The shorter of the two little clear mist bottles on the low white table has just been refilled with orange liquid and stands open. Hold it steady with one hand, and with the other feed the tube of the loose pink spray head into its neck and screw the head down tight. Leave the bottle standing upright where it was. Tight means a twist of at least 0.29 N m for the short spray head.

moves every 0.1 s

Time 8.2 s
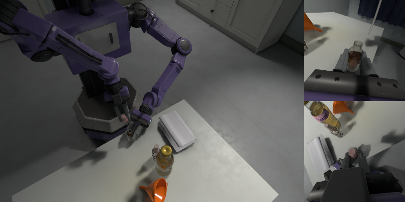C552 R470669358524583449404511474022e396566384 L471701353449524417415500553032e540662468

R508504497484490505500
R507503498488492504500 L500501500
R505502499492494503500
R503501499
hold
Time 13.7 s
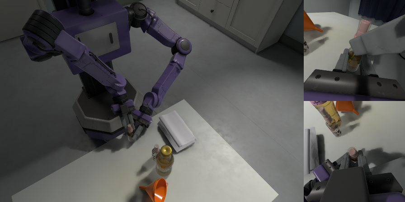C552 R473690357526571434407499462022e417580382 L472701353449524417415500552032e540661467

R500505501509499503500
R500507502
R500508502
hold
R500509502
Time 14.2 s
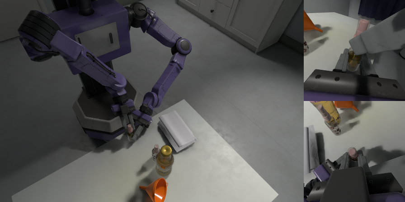C552 R473690357525573437408499462022e415579380 L472701353449524417415500552032e540662468

hold
hold
R500506502498499498500
R499504503493499496500
R499501503489499494500
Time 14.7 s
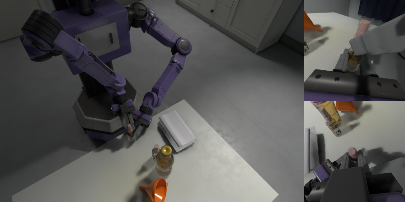C552 R473690357528569433408500462022e416580382 L471701353449524417415500552032e540662468

R499499503488500495500
R499500503492500496500
R500501502495500498500
R500502500
R500502498
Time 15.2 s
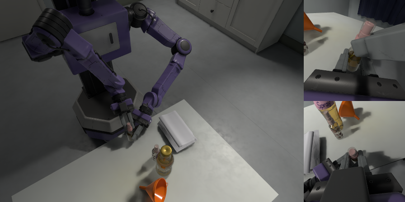C552 R473690358530560426408500462022e422581386 L471701354449524417415500553032e540662468

R501503497
R501503496
hold
hold
hold
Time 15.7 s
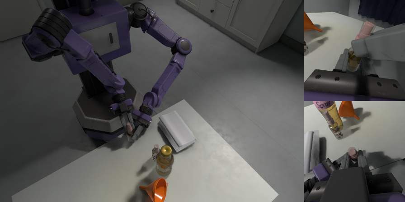C552 R473690358530561427408500462022e422581386 L471701353449524417415500552032e540661467

R500501497
R500500497499500499500
R501500496
R501501495
R501501495
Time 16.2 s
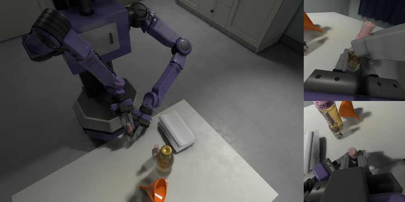C552 R473690357531561427408500461022e422581386 L471701353449524417415500552032e540661467

R500502495501500500500
R501502496503501501500
R501502497506501503500
R501503497508501504500
R500503498510500505500
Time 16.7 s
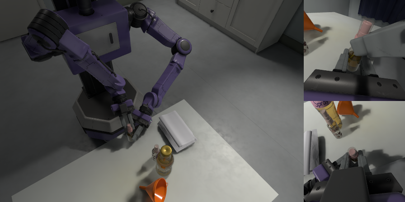C552 R473690357528566430407500462022e419580384 L471701353449524417415500552032e540661467

R500504498510499504500
R500505499510499504500
R500506500
R500507500505500502500
R499508501
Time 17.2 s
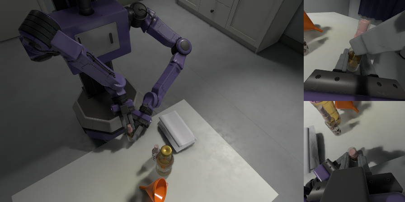C552 R473690357526573436408500462022e415579381 L471701353449524417415500552032e540661467

R499509501502500501500
hold
hold
hold
R500505500499500502500
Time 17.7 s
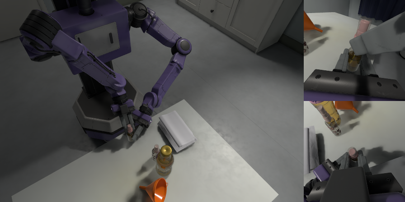C552 R473690357526572436408499462022e415579381 L471701353449524417415500552032e540661467

R500502500494500504500
R499501499491500505500
R499500499491500505500
R499500497
R499501497
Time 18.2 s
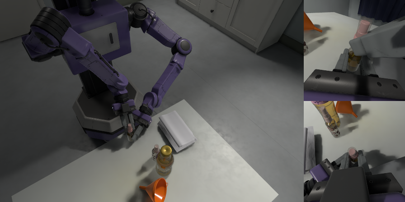C552 R473690357523566429408491462022e421580386 L471701353449524417415500553032e540661467

R498501497499500501500
R498501498
R498501498500500500500
R500501497501500500500
hold
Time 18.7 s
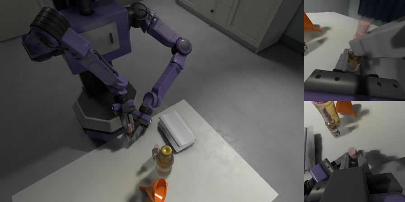C552 R473690357523567429408491462022e421580386 L471701353449524418415500553032e540661467

hold
hold
R500502498503501499500
R500502498507501497500
R500502499509501496500
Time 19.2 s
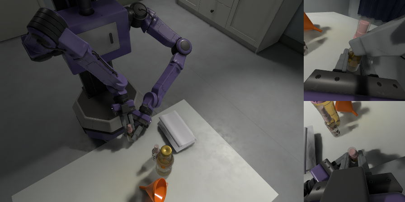C552 R473690357524569432408494462022e419580384 L471701353449524418415500553032e540661467

R500503499510500496500
R500505500507500497500
R500506500
R500507500
R500508501
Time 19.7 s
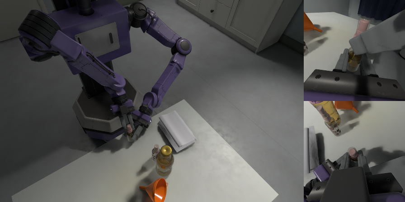C552 R473690357526572436408500462022e415579381 L471701353449524417415500552032e539662467

R500508501502500501500
hold
hold
hold
R500506499500498501500
R500504498498495502500
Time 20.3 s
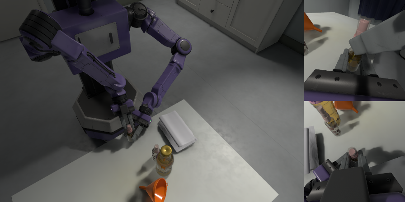C552 R473690357526572436408499462022e415579381 L471701353449524417415500552032e539662467

R500503498499492502500
R499503498501490502500
R500503498502489501500
R500504499502489500500
R500502499501490500500
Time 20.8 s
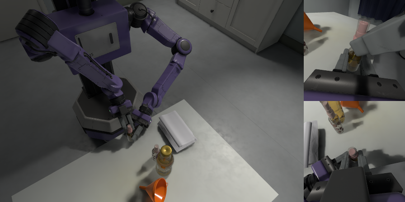C552 R473690357533572439414498450022e413578380 L471701353449524417415500552032e540661467

R500502499501492500500
R500502499501494500500
hold
hold
hold
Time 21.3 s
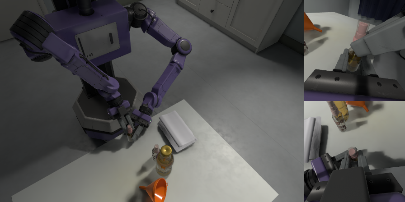C552 R473691357538573443418499443022e410578378 L471701353449524417415500552032e540661467

hold
R500502500501501500500
R500503500
R500503500502501500500
R500503500
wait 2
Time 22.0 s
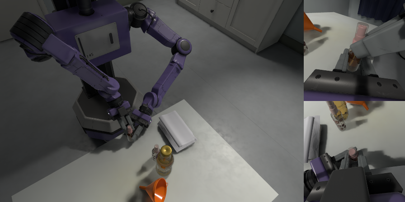C552 R473692357538574444417500444022e410579377 L471701353449524417415500553032e540661467

hold
R501500500500500500511
hold
hold
hold
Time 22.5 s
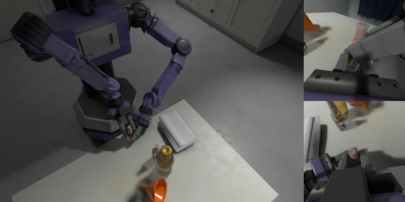C552 R473692357538574444417499444033e411579377 L471701353449524417415500553032e540662467

R500500500502500501500
R499500500506500504500
R499500499511500508500
R499500499516500511500
R501499499519500513500
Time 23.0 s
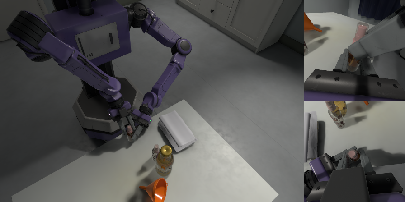C552 R472692357532581451417499444033e408578377 L471701353449524417415500553032e539662467

R502498500520500513500
R502498500521500513500
R501499501521500513500
R500500500522500514500
R499500501522499514500
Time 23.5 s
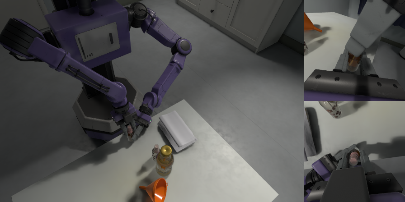C552 R473691356516596477417500444033e403581371 L471701353449524417415500553032e540662467

R499500501521499514500
R499499501518499512500
R500499501513499509500
hold
R500500501503500502500
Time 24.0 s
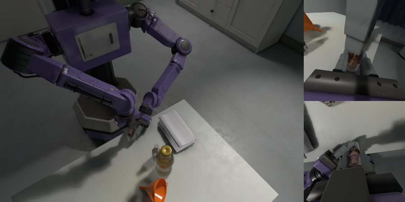C552 R473691357500600500418500443033e403590364 L471701353449524417415500553032e540661467

hold
hold
hold
R500500499500500500467
hold
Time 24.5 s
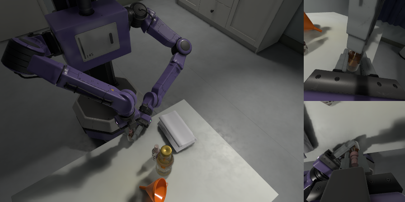C552 R473691357500600501418500443022e403590364 L471701353449524417415500553032e540662467

hold
hold
R500500499500512500500
R500501499500534500500
R500501499500555501500e506493507
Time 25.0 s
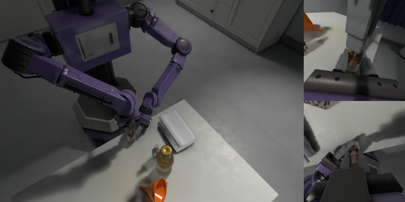C552 R473691357500600501408501460022e403590364 L471701353449524418415500553032e540661467

R500501499500567501500
R500501499500571501500
R500501499500572501500e509490511
R500501499500572501500
R499501500500573501500
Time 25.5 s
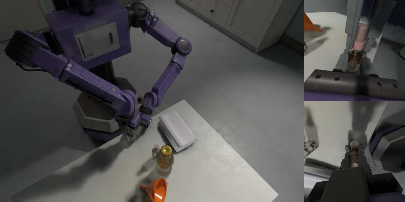C552 R473691357500600501417500556022e406587368 L471701353449524418415500553032e540661467

R499501500500573501500e511490515
R499501500500573501500
R499501500500572501500
R499501500500572501500e514491517
R499501500501572501500
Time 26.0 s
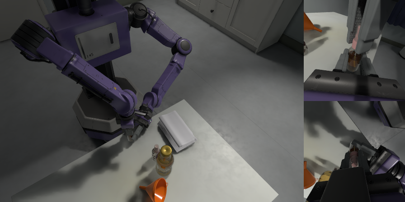C552 R473691357501600500504500600022e410583374 L471701353449524418415500553032e540661467

R499501500501572501500
R499501500501572501500e506498506
R500501500501572501500e503500502
R500501500501572501500e501501499
R500501500501572500500e500501499
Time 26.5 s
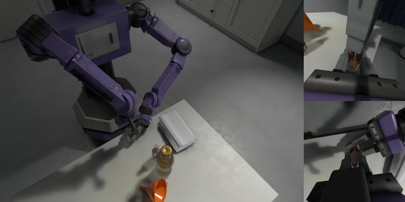C552 R473691356500600500587500549022e414581378 L471701353449524418415500553032e540661467

R500501500501566500500e498502497
R500501501501555500500
R500501500501539500500
hold
R500501500501509500511
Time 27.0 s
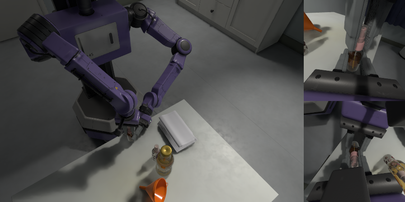C552 R473691356500600500599500487022e414581378 L471701353449524418415500553032e540661467

hold
hold
hold
R500500500500488500500
R500500500500466500500
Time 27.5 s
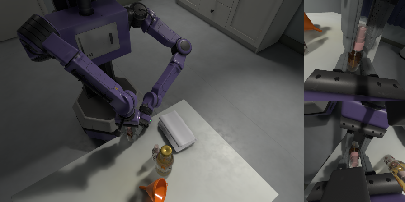C552 R473692356500600501600500492033e414581378 L471701353449524417415500553032e540662467

R500500500500445499500
R500500500500433499500
R500500500500429499500
R500500500500428500500e489509485
R500500500500428500500
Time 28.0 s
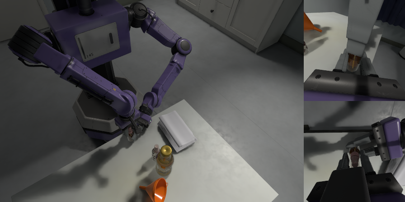C552 R473692357500600501566500576033e408585371 L471701353449524417415500553032e540662467

R500500500500428500500
R500500500500428499500
R500500500500428499500e491509489
R501500500500428499500
R501500500500428500500
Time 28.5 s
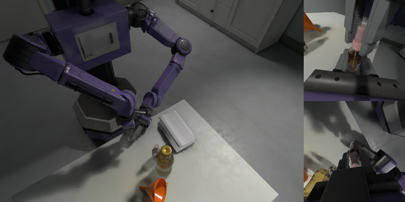C552 R473691357500600500470500595033e405588366 L471701353449524417415500553032e539662468

R500500500500428500500e494509492
R500500500500428500500
R500500500500434500500
R500500500500445500500
R500501500500462500500
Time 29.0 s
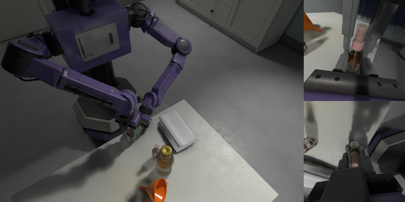C552 R473691357500600500406500534033e402592363 L471701353449524417415500553032e540661467

R500500500501479500500
R500500500
hold
hold
hold
R500500500500500500467
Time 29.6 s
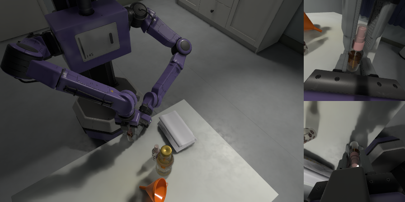C552 R473691357500600501402500522033e401593362 L471701353449524417415500553032e540662467

hold
hold
hold
R500500500500512500500e503496503
R500500500500534500500
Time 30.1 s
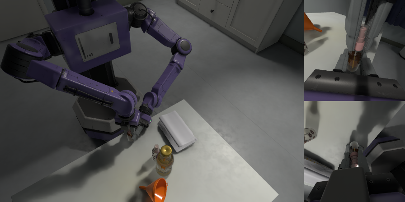C552 R473691357500600501403500523021e402593362 L471701353449524417415500553032e540662468

R500500500500555500500
R500500500500567501500e506492508
R500501500500571501500
R500501500500572501500
R500501500499572501500
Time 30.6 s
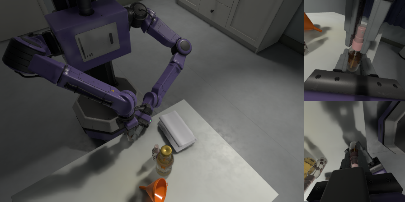C552 R473692357500600501455499589021e404590365 L471701353449524417415500553032e540662468

R500501500500572501500e509490511
R500501500500572501500
R500501500500572501500
R500501500500572501500
R500501500500572501500e512490514
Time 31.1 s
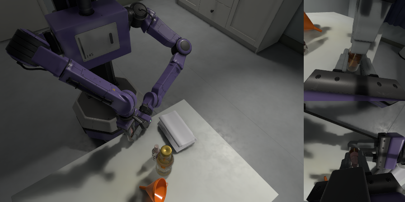C552 R473692357500600500552499585021e407586369 L471701353449524418415500553032e540662468

R500501499500572501500
R500501499500572501500
R500501499501572501500e514491517
R500501499501572501500
R500501499500569501500e509495512
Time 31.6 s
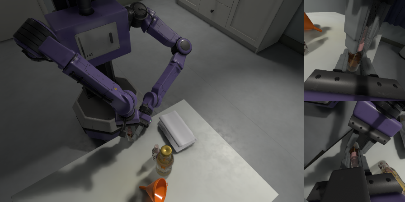C552 R473692357500600501600500500022e412582376 L471701353449525418415500553032e540661467

R500501499500563501500
R500501499500555500500e500500501
R500500499501546500500
R500500499501537500500e498501497
R500500499501530500500e498501497
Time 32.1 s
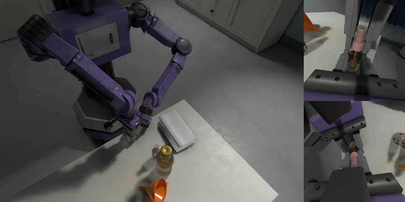C552 R473692357500600500572500431022e414581378 L471701353449525418415500553032e540661467

R499500500500522500500
hold
R500500500
hold
hold
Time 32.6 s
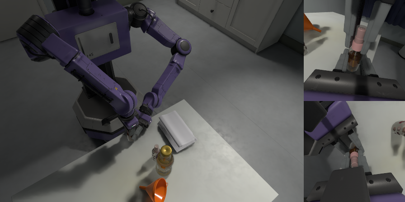C552 R473692357500600500559500419021e414581377 L471701353448524418416500554032e539662468

R500500499500501500518
hold
hold
hold
hold
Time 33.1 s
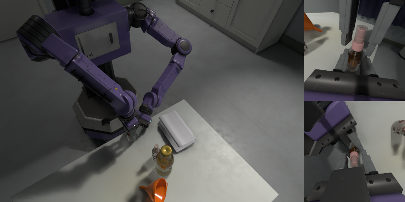C552 R473692356500600500558500419039e414581377 L471701353449524417415500553032e539662468

R500495500
R500489501
R500478501
R498468500 L501500500
R490458497 L501498500
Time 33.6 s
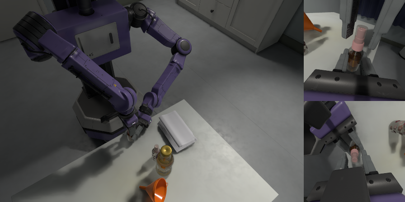C552 R473686357500600500558500419039e411578379 L471701353449524417415500553032e539662468

R479453496 L502494500
R466457498 L505486501
R457466502 L510478501500499500500
R451481504 L518471503
R451494504 L526466503500498500500
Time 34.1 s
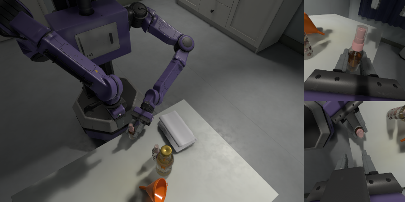C552 R460670356501600500558500419039e396568382 L474695354450524417415500552032e543655467

R456503500e464494496 L535463504500496500500
R465507497e471500493 L542464505500495500500
R478506496 L548467504500494500500
L552472502500494500500
R497501499 L557480499500493500500
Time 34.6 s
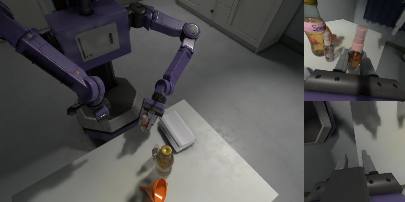C552 R447672356500600500558500419039e385566381 L491682355455525414411500546032e550643475

L562487495500492500500
L565494493499491500500
L568497491499490500500e498513515
L569499491499490500500
L570499491500490500500
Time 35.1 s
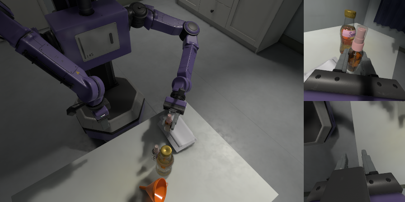C552 R447672356500600500558500419039e385566381 L517678353466524409406500535032e550646483

L569500491500490500500
L569500491500490500500
L568501491500490500500
L566503491500490500500
L560509490500491500500
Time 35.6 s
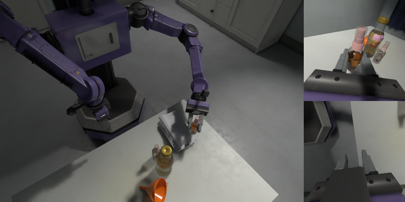C552 R447672356500600500558500419039e385566381 L545678349478524405402500522032e549650483

L552517490500493500500
L539527488500495499500
L528535488
L517539489
L511539492
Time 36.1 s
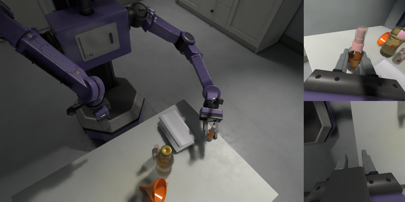C552 R447672356500600500558500419039e385566381 L562689344485524404401501516032e544658475

L505534495
L502527497
L500519498
L500514499
L500508500
